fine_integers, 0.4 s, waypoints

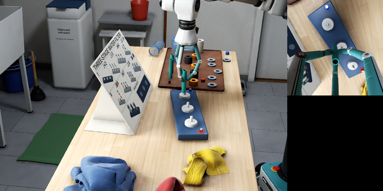R 608 39 976, 0 -1 -100, -34 94 -1, 12, tips 0 -12 199, 11 6 199, -11 7 200. Base. Camera 1021 1438 1642, -16 -88 -46, -98 18 0
60814,3949,97617,5412,-30897,105,1234,0,-1197,19923,1101,625,19945,-1119,677,19951,0,0,0

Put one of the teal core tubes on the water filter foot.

61042,15286,98461,5419,-30952,66,0,0,-657,19746,373,165,19651,-419,177,19651,-7,-8,0
